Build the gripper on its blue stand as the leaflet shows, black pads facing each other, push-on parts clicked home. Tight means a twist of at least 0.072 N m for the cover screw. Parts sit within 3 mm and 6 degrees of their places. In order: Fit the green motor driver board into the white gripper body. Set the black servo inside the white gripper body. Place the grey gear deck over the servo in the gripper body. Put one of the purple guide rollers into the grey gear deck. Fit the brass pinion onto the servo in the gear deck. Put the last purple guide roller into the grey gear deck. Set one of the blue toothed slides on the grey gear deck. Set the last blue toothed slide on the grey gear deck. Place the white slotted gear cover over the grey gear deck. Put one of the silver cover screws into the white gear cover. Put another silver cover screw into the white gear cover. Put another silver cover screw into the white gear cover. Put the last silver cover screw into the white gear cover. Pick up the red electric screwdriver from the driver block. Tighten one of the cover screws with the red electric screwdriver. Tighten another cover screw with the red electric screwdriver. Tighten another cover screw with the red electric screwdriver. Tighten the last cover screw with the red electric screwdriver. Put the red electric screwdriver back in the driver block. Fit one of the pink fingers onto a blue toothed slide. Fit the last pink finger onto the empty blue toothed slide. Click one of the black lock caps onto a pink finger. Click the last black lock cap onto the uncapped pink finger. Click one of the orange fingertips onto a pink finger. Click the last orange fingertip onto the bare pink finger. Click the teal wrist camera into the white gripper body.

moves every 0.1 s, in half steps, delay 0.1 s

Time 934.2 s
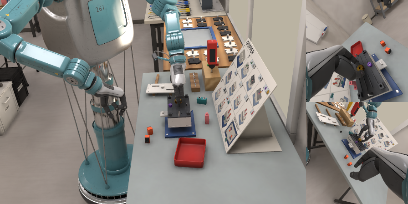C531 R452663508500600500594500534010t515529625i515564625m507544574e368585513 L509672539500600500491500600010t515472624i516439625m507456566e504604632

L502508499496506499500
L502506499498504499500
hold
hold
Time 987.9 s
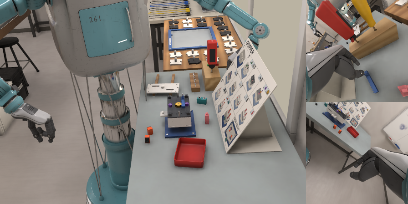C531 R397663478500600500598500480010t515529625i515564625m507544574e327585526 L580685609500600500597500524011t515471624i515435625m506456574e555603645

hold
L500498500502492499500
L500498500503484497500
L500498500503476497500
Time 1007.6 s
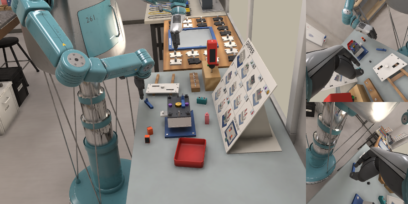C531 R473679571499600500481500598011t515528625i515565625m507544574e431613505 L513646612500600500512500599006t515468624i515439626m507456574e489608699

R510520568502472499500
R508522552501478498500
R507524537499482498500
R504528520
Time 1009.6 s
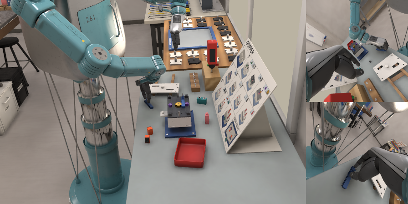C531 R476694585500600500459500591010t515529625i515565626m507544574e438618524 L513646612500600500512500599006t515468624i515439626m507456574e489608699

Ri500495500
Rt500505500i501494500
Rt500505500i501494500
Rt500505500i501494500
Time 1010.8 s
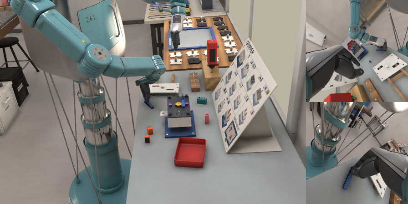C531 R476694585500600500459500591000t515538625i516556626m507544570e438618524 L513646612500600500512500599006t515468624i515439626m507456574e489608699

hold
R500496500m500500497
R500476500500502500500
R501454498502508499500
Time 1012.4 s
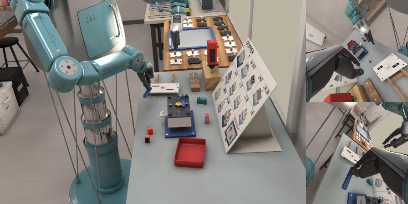C531 R480671573511599506545490589000t515538625i516555626m507545565e416617497 L513646612500600500512500599006t515468624i515439626m507456574e489608699

R511480474501544498500
R511480474501546498500
R511480474501546498500
R513482473499544498500
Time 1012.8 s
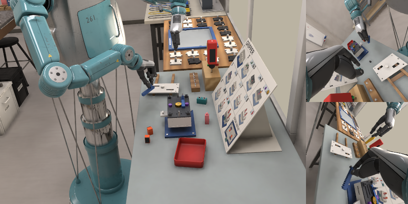C531 R482667568514599504569488572000t515538625i516555626m507545565e410620497 L513646612500600500512500599006t515468624i515439626m507456574e489608699

R513482475499544498500
R513482475499546498500
R513482475499546498500
R513484475498544501500
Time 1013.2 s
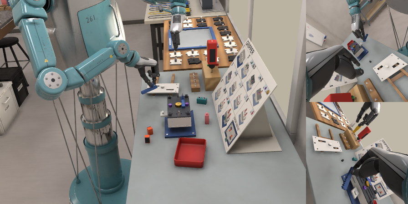C531 R485662561515599498590487541000t515538625i516555626m507545565e404627502 L513646612500600500512500599006t515468624i515439626m507456574e489608699

R515484474498544501500
R515486474500544500500
R515486474500544500500
R515486473498546501500
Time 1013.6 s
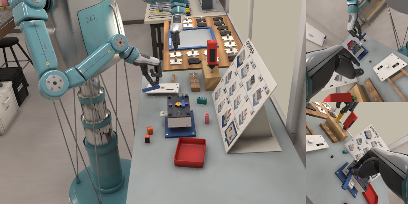C531 R488659555513599494599487510000t515538625i516555626m507545565e404631509 L513646612500600500512500599006t515468624i515439626m507456574e489608699

R515486474498546501500
R515488474501544502500
R517490474501544502500
R517490474501544502500e526504532
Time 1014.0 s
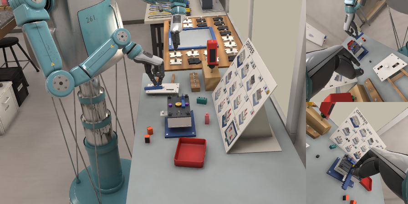C531 R491657550510599491597489481000t515538625i516555626m507545565e407633515 L513646612500600500512500599006t515468624i515439626m507456574e489608699

R517490474501544502500e528500531
R519490473501544502500e531500532
R517492474502544501500e531500532
R517492474502544501500
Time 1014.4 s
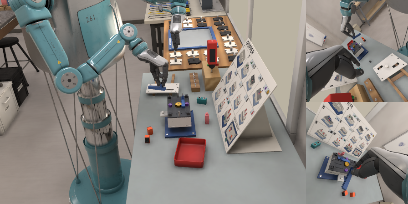C531 R494655544505599490586490450000t515538625i516555626m507545565e413634522 L513647612500600500512500599006t515468624i515439626m507456574e489608699

R519494473502544501500
R521496473502544501500
R519500473502544501500
R519502473504544499500
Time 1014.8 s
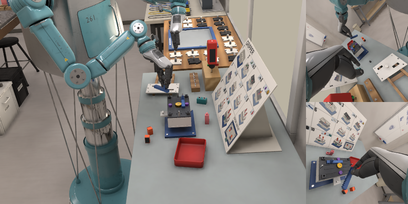C531 R499654537500600492562493422000t515538625i516555626m507545565e421633530 L513646612500600500512500599006t515468624i515439626m507456574e489608699

R518506476504544499500e536482510
R518510478504544499500e540474494
R516516478504544499500e539472492
R514520483506544498500e536474495
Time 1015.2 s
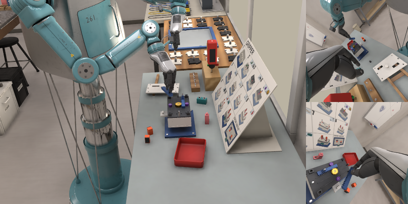C531 R502656532499600495533496406000t515538625i516555626m507545565e429628531 L513646612500600500512500599006t515468624i515439626m507456574e489608699

R510524486506542498500e533476498
R508526491504540499500e529476499
R505530494504534499500e521482502
R501532498503526497500e513488502
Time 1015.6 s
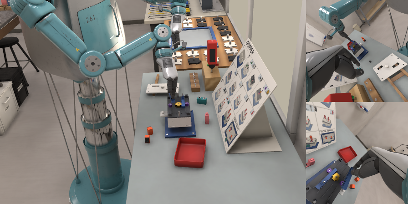C531 R504662530499600499504499400000t515538625i516555626m507545565e435623531 L513646612500600500512500599006t515468624i515439626m507456574e489608699

R501536498501516498500e508492498
R500534500e505494494
R500522500502502499500e500498494
R500508500
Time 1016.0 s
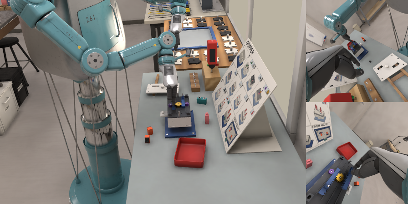C531 R504668530500600500496500400000t515538625i516555626m507545565e437622530 L513646612500600500512500599006t515468624i515439626m507456574e489608699

hold
hold
R498498499497500490500e491504486
R496500499494502481500e482510476
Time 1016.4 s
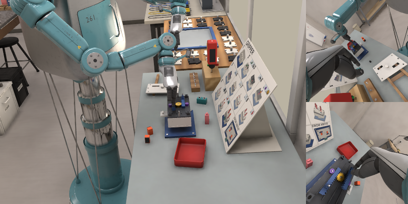C531 R504669530501600500496500400000t515538625i516555626m507545565e436622530 L513647612500600500512500599006t515468624i515439626m507456574e489608699

R494500500495502476500
R494502500495502478500
R496504499498502486500
R498506501
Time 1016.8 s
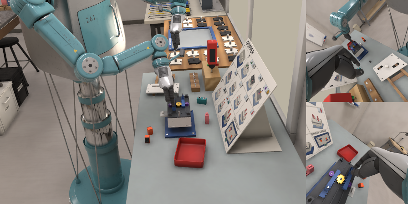C531 R503669530517598496494497400000t515538625i516555626m507545565e431626526 L513646612500600500512500599006t515468624i515439626m507456574e489608699

R498504499
R496502499499500502500
R500502500499500509500
R506502500500500513500
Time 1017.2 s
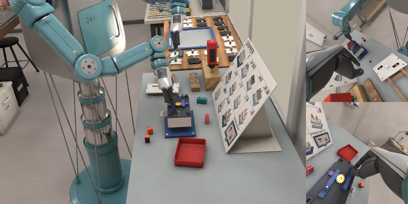C531 R503670530515599495494496400000t515538625i516555626m507545565e431625526 L513646612500600500512500599006t515468624i515439626m507456574e489608699

R506502500501502510500e520484504
R502504501
R502502499499502498500e506492492
R500502500e503496491
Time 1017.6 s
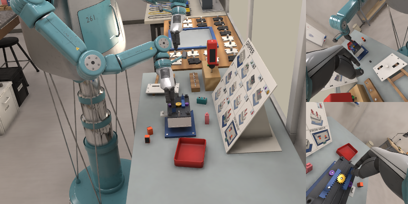C531 R504670530511599495493496400000t515538625i516555626m507545565e434623526 L513647612500600500512500599006t515468624i515439626m507456574e489608699

R502502499e500498494
R500504500e498500499
R498502501501498498500e495502497
R496502499500498500500e496500495
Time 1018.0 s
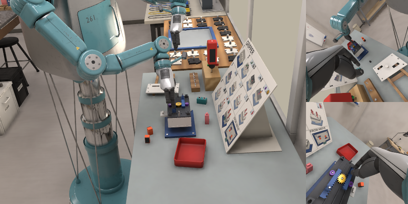C531 R504671530512599495493496400000t515538625i516555626m507545565e434623526 L513646612500600500512500599006t515468624i515439626m507456574e489608699

R500502500501498510500
R506502500500500519500
R511502501500500521500e536472514
R509502501501500518500e533470511
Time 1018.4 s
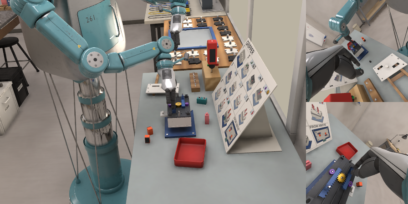C531 R504671530501600496494496400000t515538625i516555626m507545565e438620527 L513647612500600500512500599006t515468624i515439626m507456574e489608699

R504502499501500510500e519482507
R502500499
hold
hold
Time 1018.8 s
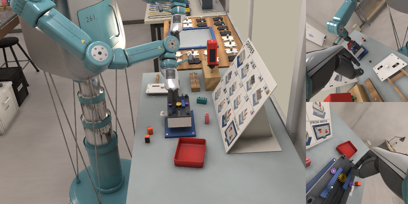C531 R505671530497600496494496400000t515538625i516555626m507545565e441617528 L513646612500600500512500599006t515468624i515439626m507456574e489607699

R500500500
Rt500505498i501494498
Rt500502499i500498499e505496494
Rt500499500i500501500
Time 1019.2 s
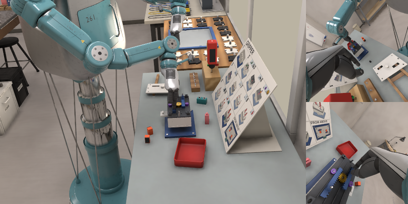C531 R504672530497600496494496400000t515537625i516555626m507545565e441617528 L513647612500600500512500599006t515468624i515439626m507456574e489608699

R500500500i500502500
Rt501498500i500502500
Rt500498500i499502500
Rt500495500i499506500m500500501
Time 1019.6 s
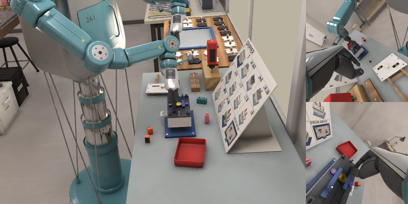C531 R504671530497600496494496400001t515535625i516558626m507545565e441617527 L513646612500600500512500599006t515468624i515439626m507456574e489608699

Rm500500502
Rt500498499i500503499m500498505
hold
Rm499501504
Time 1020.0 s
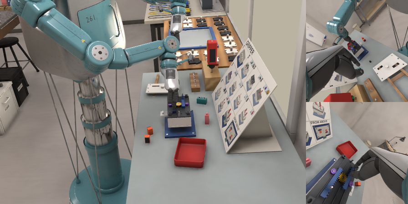C531 R504672530497600496494496400005t515532624i516562625m507543570e441617527 L513646612500600500512500599006t515468624i515439626m507456574e489608699

Rm500500502
Rm500500502
Ri500499500m500500502
Rm500500502
hold
Lt500504501i500494501m499500504
Lt499518503i499479502m499496521
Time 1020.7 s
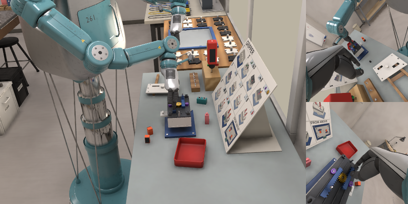C531 R504672530497600496494496400005t515532624i516561625m507544574e441617527 L513646612500600500512500599006t515468624i515438626m506456574e489608699

Lt500533501i504468501m498475542
Lt500538498i507467498m499451545
Lt501528497i507476497m500444528
Li505486497m502465508
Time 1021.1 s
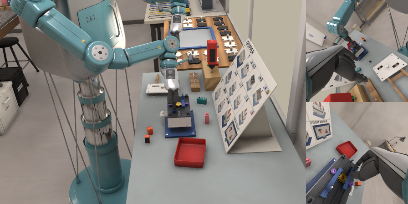C531 R504672530497600496494496400005t515532624i516561625m507544574e441617527 L513646612500600500512500599075t515503625i520403626m504423623e489608699

Lm502481500
hold
Li501500500
R500496500 L498504501i501501501m500499500
